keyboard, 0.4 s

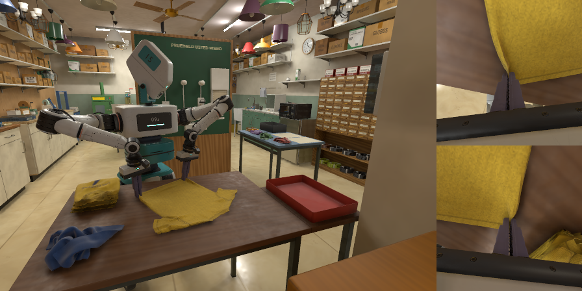R -388 483 966, -4 99 16, -69 9 -72, 3. L -194 483 1173, -17 99 2, -67 -10 -74, 2. Base. Camera 1306, 0 24 97, 100 0 0

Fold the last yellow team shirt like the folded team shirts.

R> d9 r22 w8 k1 q1 x3 L> f1 k3 q1 j2 x2
